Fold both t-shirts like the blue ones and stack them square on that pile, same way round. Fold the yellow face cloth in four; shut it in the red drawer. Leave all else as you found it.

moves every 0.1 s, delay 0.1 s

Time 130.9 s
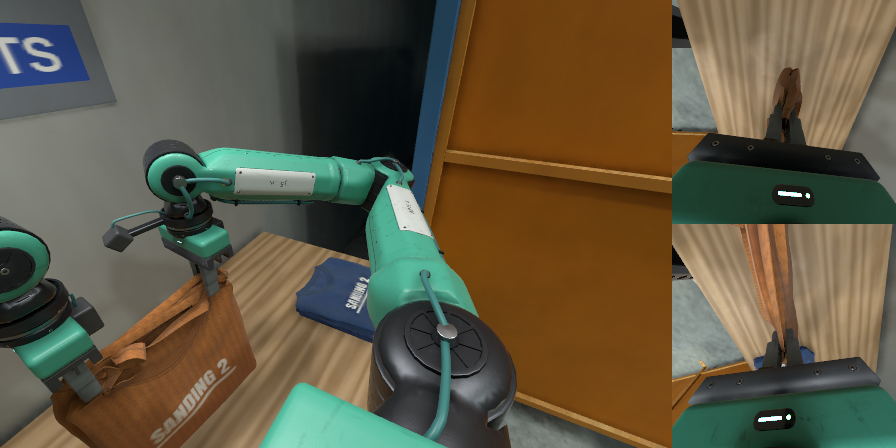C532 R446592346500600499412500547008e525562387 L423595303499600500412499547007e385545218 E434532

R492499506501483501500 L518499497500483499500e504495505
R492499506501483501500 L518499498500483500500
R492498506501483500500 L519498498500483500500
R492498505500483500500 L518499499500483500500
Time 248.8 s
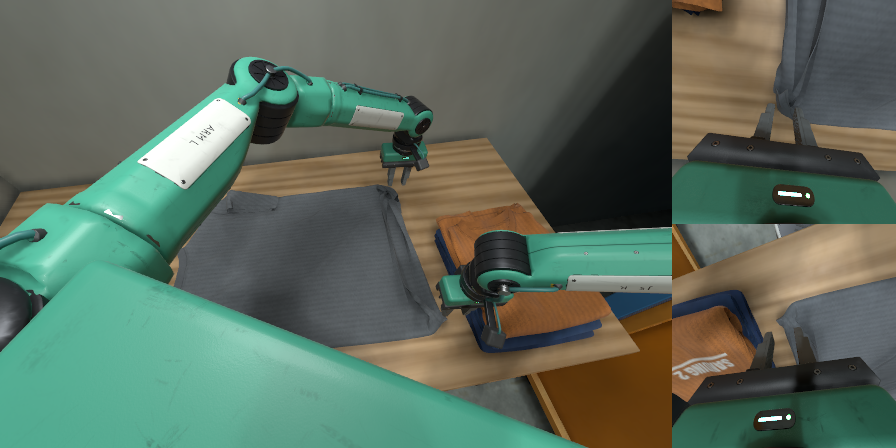C555 R562648303501600501400501500030e640553276 L542654400500600500400500497032e469563354 E520554

R507478502500518500504 L483478493500515500500
R508479502500518500500 L479477494500514500500
R510479503500518500500 L476477493499514500503
R512480503500517500500 L473478492499515500500e472482503
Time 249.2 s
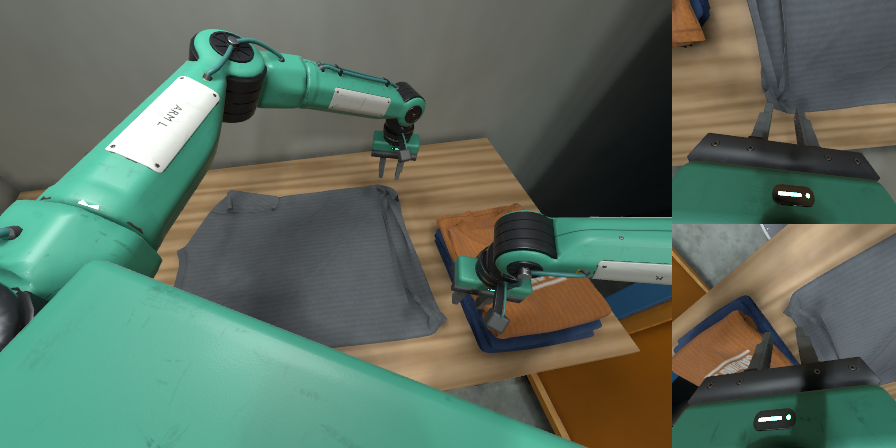C555 R566639304501600500404501528034e644548270 L534644397500600500402500520035e456555357 E520554

R513480503500517500500 L471478491500515500500
R515481503500517500500e509488484 L468477490500514500500
R517481504500517500503 L464477490499514500500
R518482504500518500500 L461476490499515501500
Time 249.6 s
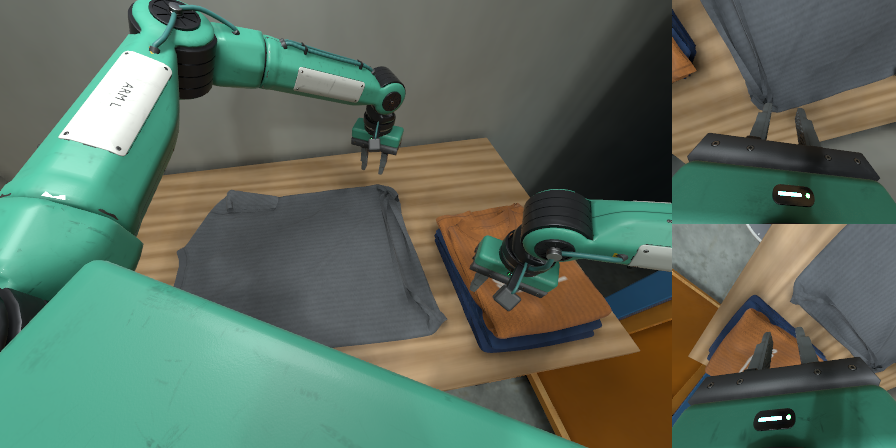C555 R573630306500600500414500552035e648544263 L520635393500600500409500541035e440546357 E520554

R518483504500518500503 L461476489500514501503
R519485504500516500500 L462478488500513500500e462484493
R518486504501514500500 L464480489499512500500
R513490502500511500500 L473485492499509500500
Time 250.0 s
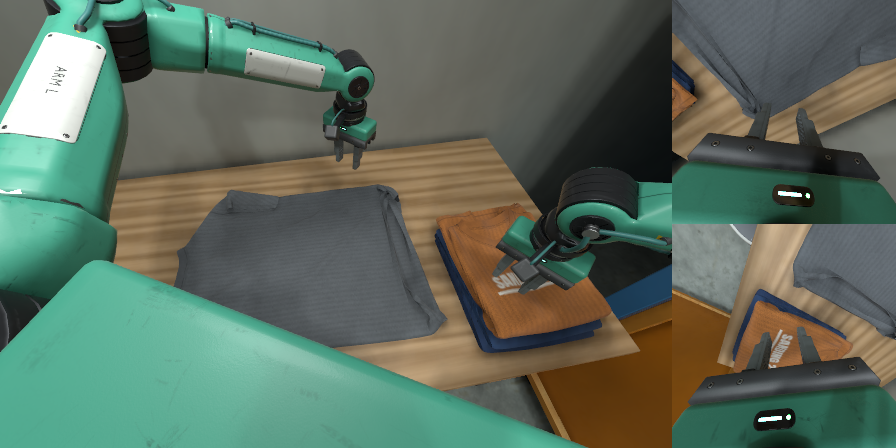C555 R581624308500600500428500570038e651542256 L505626389500600501418500558038e426541355 E520554

R508494502500507499500 L483491496500506500500
R504497501 L491496498
hold
R500500499500500500500
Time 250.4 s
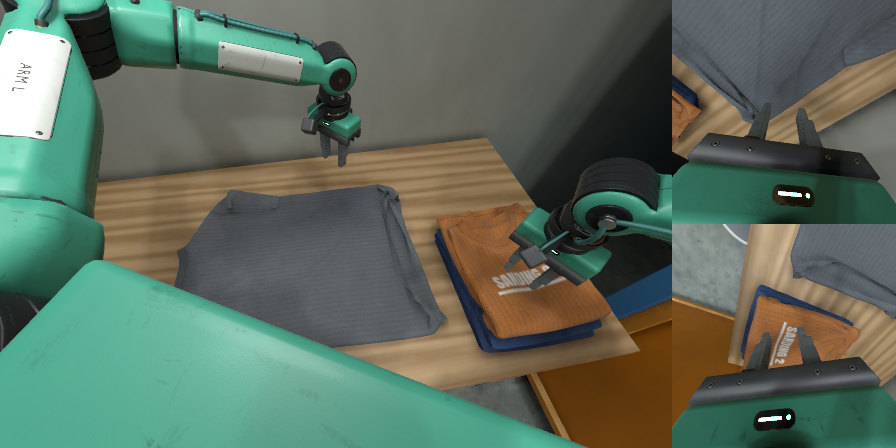C555 R584622309501600500435500576038e653541253 L499623387501600500423500564038e417538353 E520554

hold
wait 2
L500499500
L501499501
hold
